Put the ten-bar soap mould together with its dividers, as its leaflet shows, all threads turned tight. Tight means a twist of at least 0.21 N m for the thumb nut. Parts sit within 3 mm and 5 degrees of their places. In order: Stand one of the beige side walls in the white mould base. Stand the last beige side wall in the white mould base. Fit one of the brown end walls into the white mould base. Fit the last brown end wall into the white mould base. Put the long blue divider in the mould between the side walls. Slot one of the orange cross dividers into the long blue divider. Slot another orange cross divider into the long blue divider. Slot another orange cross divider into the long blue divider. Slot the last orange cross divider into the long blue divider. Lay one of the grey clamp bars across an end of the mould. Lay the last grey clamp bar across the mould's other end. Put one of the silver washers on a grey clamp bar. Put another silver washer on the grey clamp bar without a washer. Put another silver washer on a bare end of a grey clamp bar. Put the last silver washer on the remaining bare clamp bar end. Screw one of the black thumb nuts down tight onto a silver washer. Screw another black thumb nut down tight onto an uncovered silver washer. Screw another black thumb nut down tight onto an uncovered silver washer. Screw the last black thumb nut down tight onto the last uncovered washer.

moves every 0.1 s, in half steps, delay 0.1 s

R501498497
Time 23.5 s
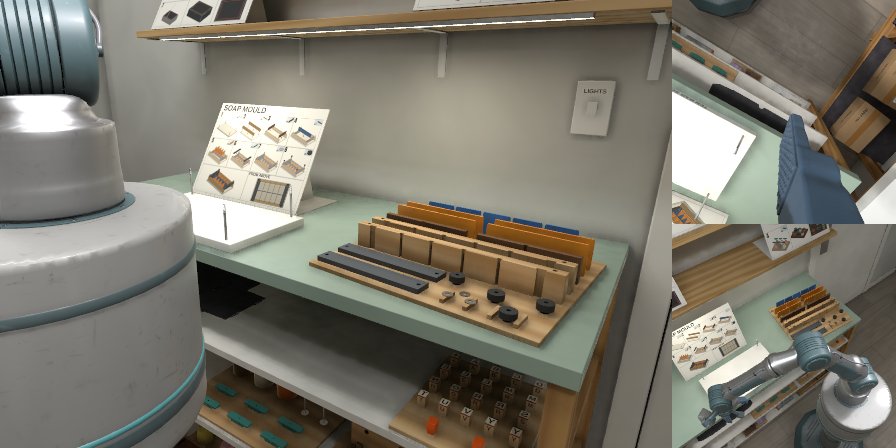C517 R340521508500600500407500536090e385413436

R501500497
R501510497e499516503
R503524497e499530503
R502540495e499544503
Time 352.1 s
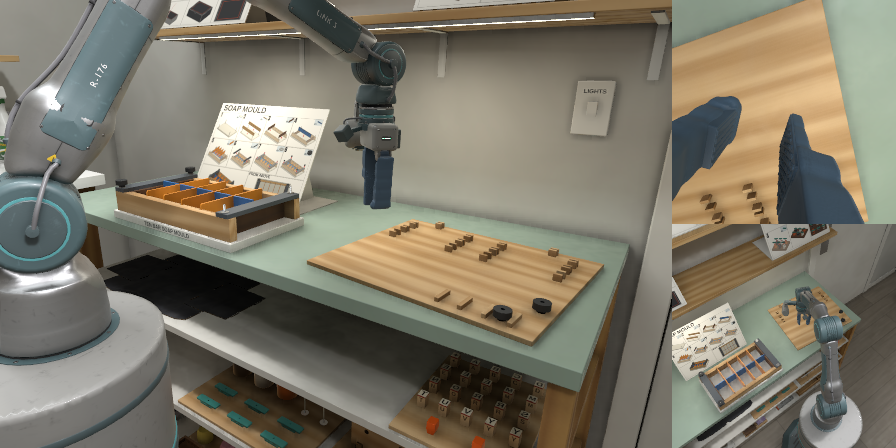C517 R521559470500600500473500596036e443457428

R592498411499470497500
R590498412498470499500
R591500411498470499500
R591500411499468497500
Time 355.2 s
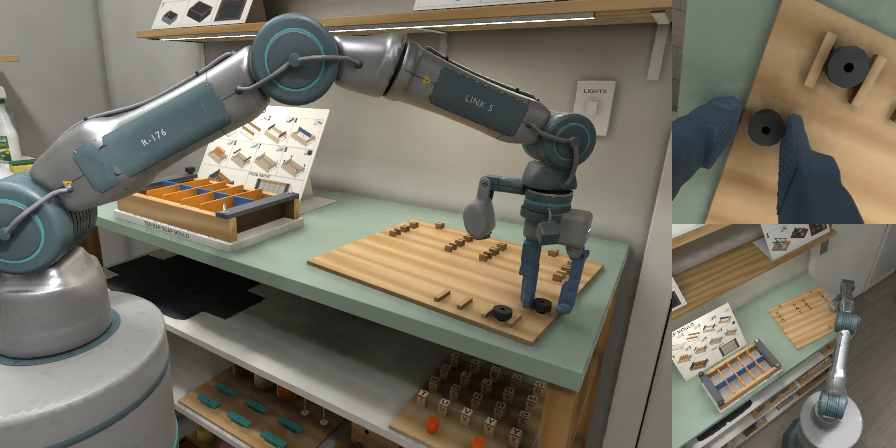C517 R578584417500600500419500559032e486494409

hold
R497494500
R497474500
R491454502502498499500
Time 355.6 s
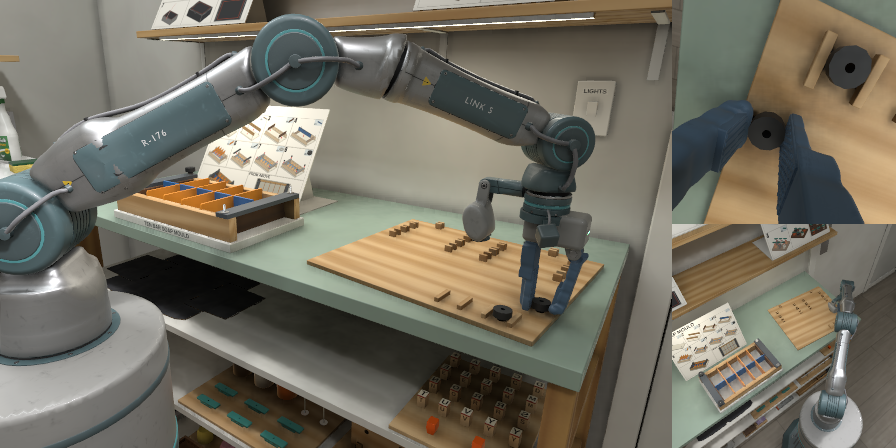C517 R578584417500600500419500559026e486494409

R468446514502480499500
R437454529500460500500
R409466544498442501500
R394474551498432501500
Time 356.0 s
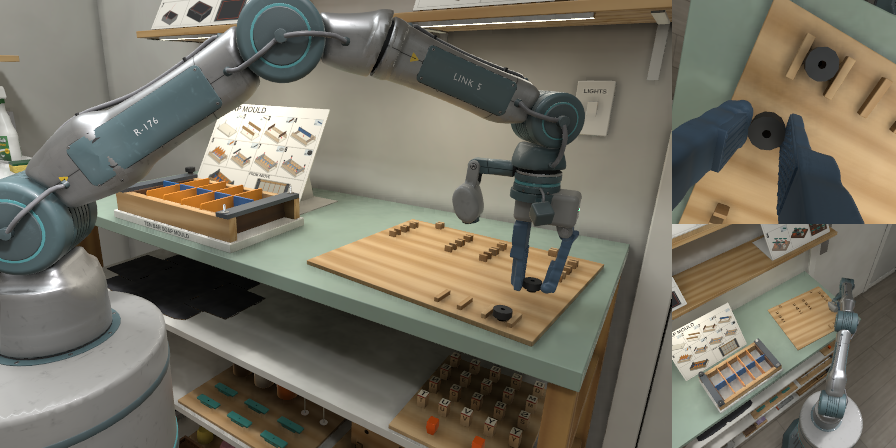C517 R570575421501600500410501543026e476481411

R387480555501428502500
R385480556501426502500
R384482554500426502500
R384480556500426502500
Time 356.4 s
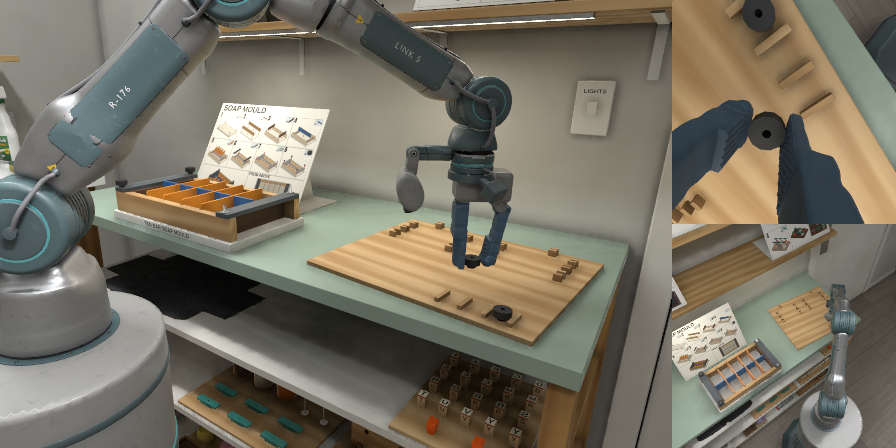C517 R550572431501600500400501500026e464468414

R386480555500426502500
R385480556501426502500
R386482556501426503500
R386482556501426503500
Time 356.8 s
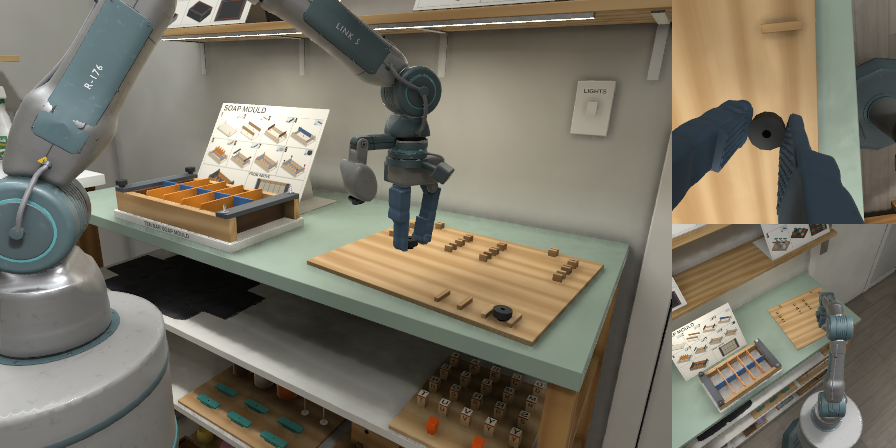C517 R524568444501600500417501444026e443455418

R385480557500424503500
R385480557500424503500
R385480556501426502500
R385482557501426502500
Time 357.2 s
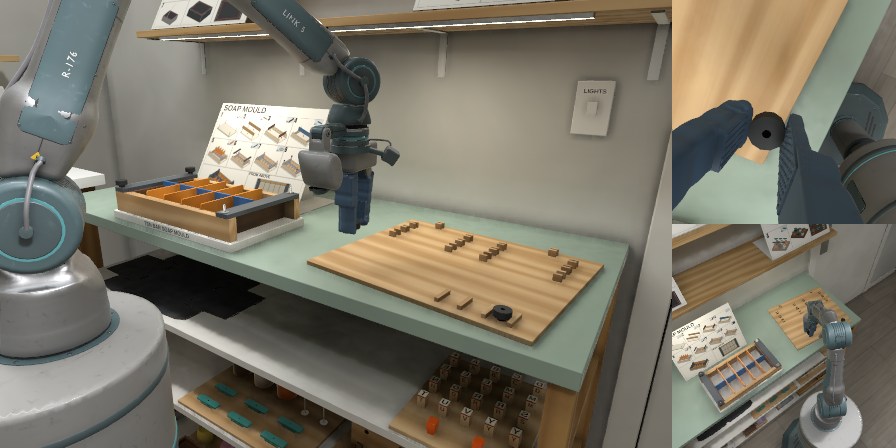C517 R501565455501600500457500410026e427449418

R387482556501426502500
R387482557500426502500
R386480557502426502500
R385480558502426502500
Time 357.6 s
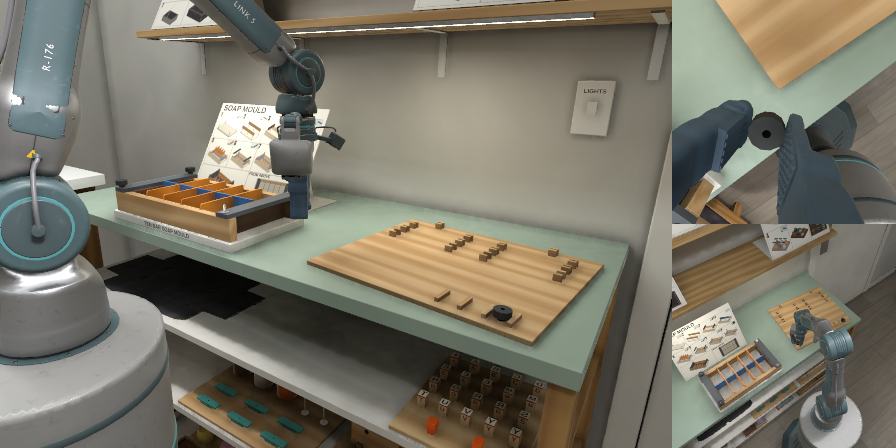C517 R478562467501600500509500400026e414445416

R386482558502426502500
R390486557501426502500
R401492551501434503500
R417496543501446503500
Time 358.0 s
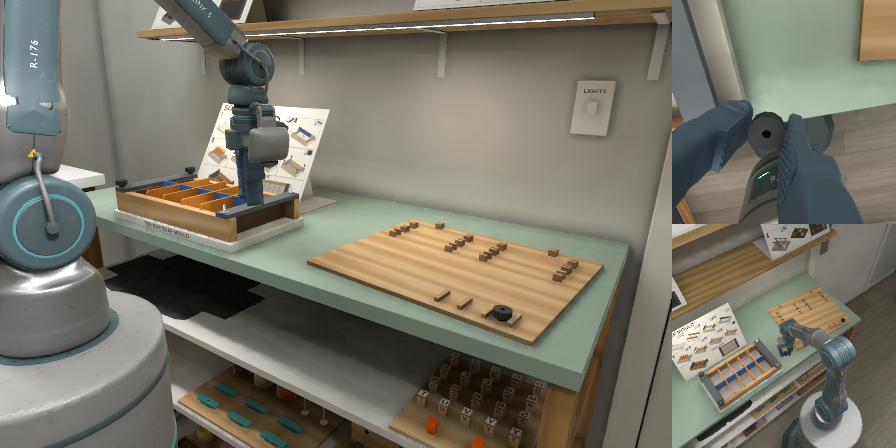C517 R455559478501600500557499418026e406444414

R445502528500466503500
R471506514501482501500
R490504504501494501500
R499500501501498501500
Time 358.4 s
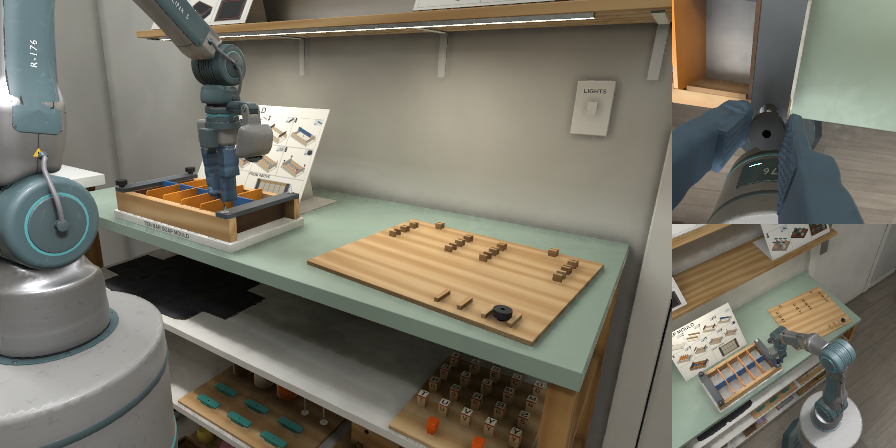C517 R445560483500600500574500433026e405444414

hold
hold
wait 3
R500498497
hold
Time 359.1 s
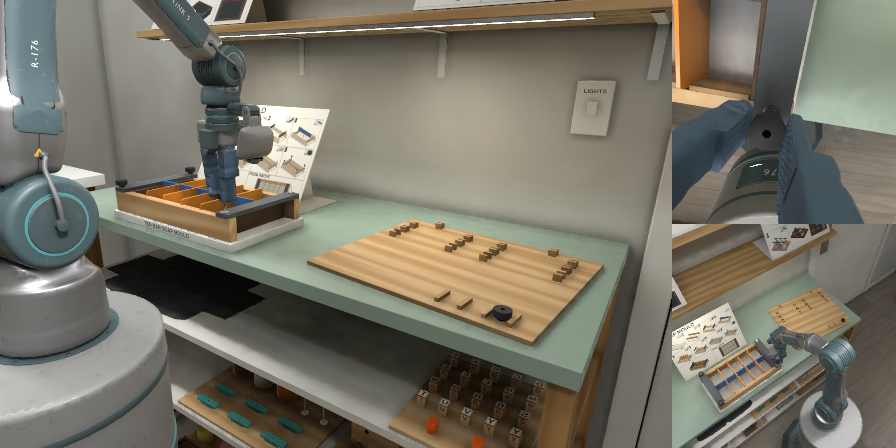C517 R446560483500600500574500433026e405444415

hold
hold
R499504499
R500510497500502500500
R500514497
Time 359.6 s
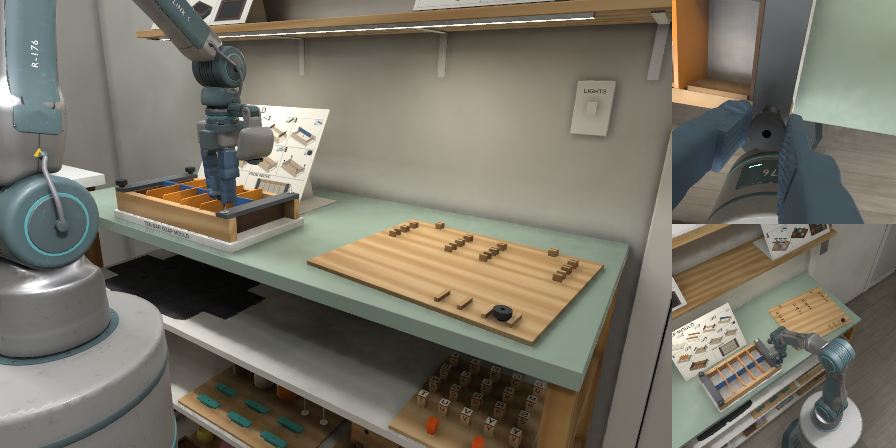C517 R446562483500600500574500433026e406444415

R499514499
R499516499
R499514499500504500500
R497508497500524500500
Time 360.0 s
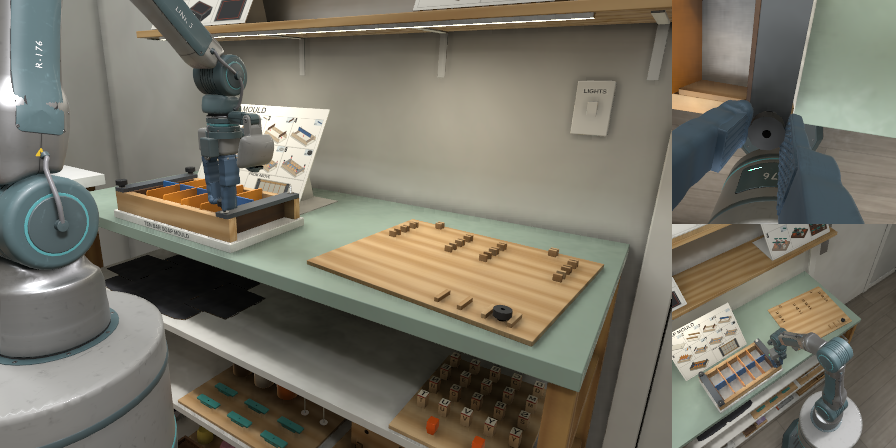C517 R446565483500600500573500432026e407445417

R495502494500552500500
R493500493500582500500
R489500494500604500500
R487500495500614500500
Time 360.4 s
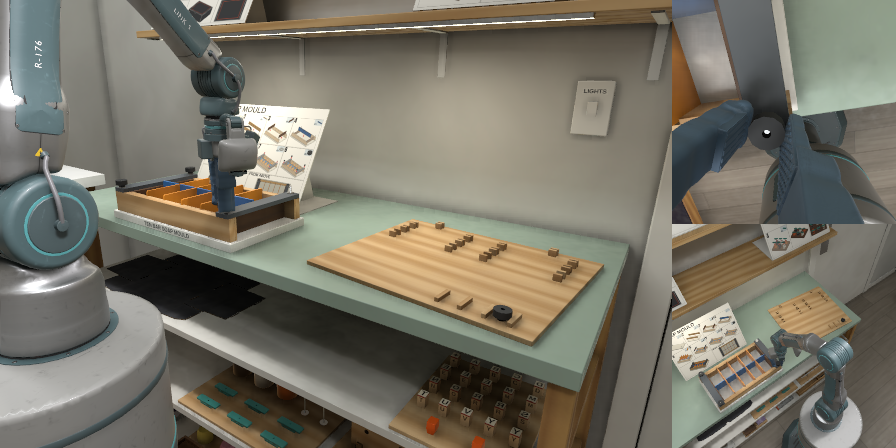C517 R445565482500600500539500408026e406445417

R486500498500616500500
R486500501500618500500
R486500503500618500500
R489500506501618502500
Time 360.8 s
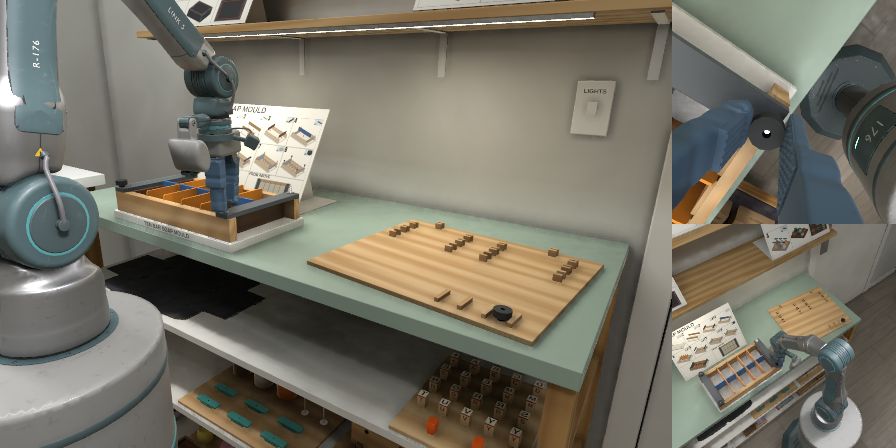C517 R442565483501600500450500413026e405444415

R491500508501616502500
R492500509501616501500
R494500511502616501500
R498500510502618501500
